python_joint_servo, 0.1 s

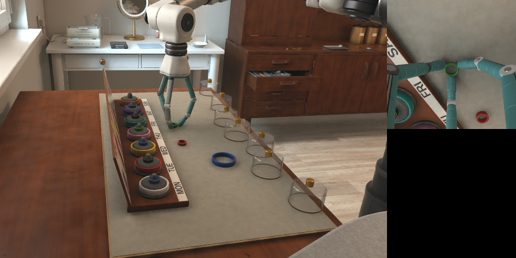R joints 112 72 -121 92 -86 73 96, 513 -432 20, 0 0 -100, -20 98 0, 21, tips 0 -17 199, 15 8 200, -14 8 199. Torso joints 267. Base. Camera 1024 429 438, -52 -76 -40, -84 54 6
arm.servo_j([1.947, 1.265, -2.117, 1.600, -1.505, 1.275, 1.676])
arm.gripper.move(0.021)
arm.move_thumb(0.000, -0.017, 0.199)
arm.move_index(0.015, 0.008, 0.200)
arm.move_middle(-0.014, 0.008, 0.199)
torso.move(0.267)
base.move(0.000, 0.000, 0.000)

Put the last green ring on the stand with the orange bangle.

arm.gripper.move(0.003)
arm.move_thumb(0.000, -0.005, 0.195)
arm.move_index(-0.002, -0.001, 0.193)
arm.move_middle(0.001, -0.001, 0.193)
